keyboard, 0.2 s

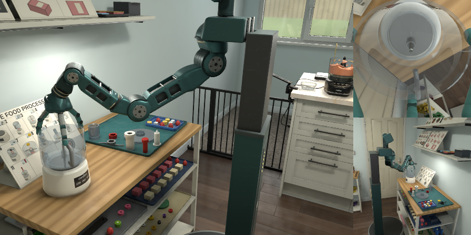R -418 471 1061, 1 100 0, 100 -1 -8, 148, tips 0 -89 149, 74 43 150, -76 44 149. Base. Camera 699, 1 35 94, 100 -2 0

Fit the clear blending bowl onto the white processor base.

> f9 w1 x4
